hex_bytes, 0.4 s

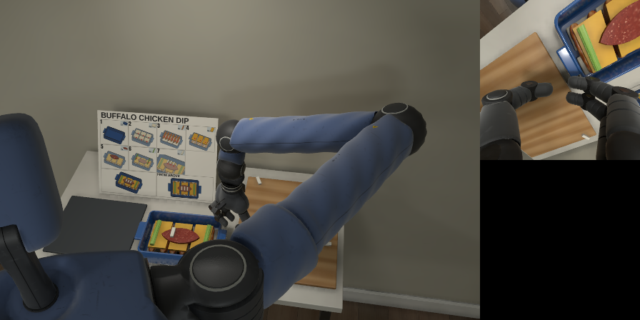R -41 1231 970, 0 100 0, -74 0 68, 23, tips 0 -23 158, 15 22 160, -15 22 160. Camera 1332, -1 70 72, 100 2 0

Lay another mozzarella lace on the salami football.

4EF4938308057FEBA9D98800800800800800800800800800
